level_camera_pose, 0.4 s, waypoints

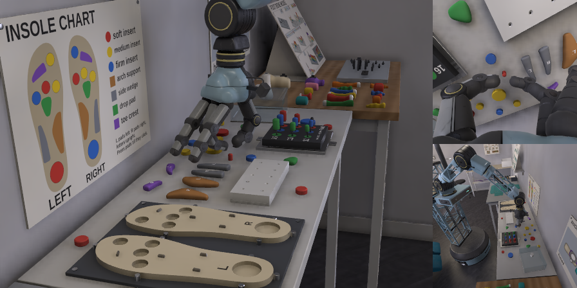R 16 380 1091, -3 100 -4, -74 -5 -67, 17, tips 0 -21 157, 30 124 157, 0 19 160, -30 124 158. Base. Camera 1210, -1 32 95, 100 3 0
R504595523497600496426495433017t500500500i500500500m500500500r500500500 B500500500

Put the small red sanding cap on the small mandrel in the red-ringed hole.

R504597523496600496426494433017r500501499
